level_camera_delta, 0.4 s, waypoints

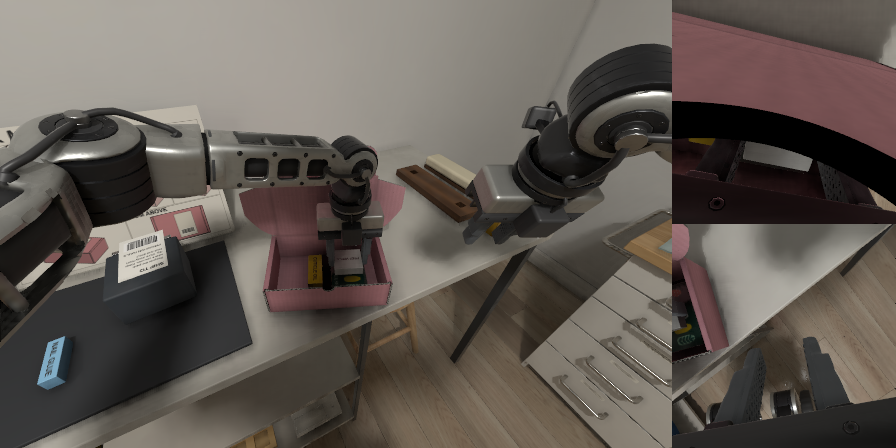R 213 254 280, 0 94 35, 100 0 1, 32. L 23 390 362, 0 100 0, 100 0 7, 53. Base. Head 0 40. Camera 1225, 0 64 77, 100 0 0

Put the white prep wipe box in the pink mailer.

R500500500 L500517500500500500515 B500500500
